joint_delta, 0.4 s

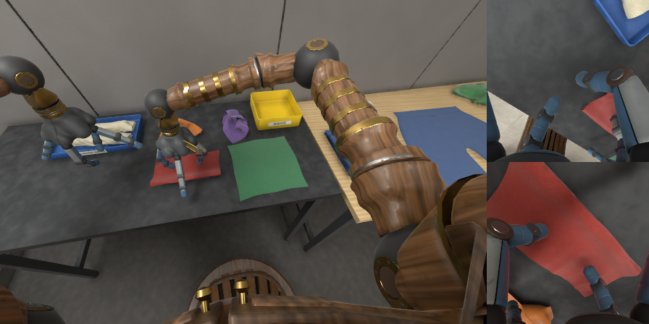R joints 8 94 -103 99 92 -77 0, 574 141 36, 0 0 -100, -1 100 0, 84, tips 0 -52 179, 146 0 157, 0 52 179, -146 0 158. L joints 73 103 -95 115 -81 81 40, 590 418 134, -1 0 -100, 100 0 -1, 40, tips 0 30 179, 146 0 158, 0 -30 179, -146 0 157. Torso joints 261. Base. Head -10 54. Camera 109 -9 645, 58 -10 -81, -17 -99 0

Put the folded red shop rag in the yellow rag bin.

R499490493498489505501501t500500499i500500500m500500500r500500500 Lt500500500i499500500m500500500r500500500 B500500500
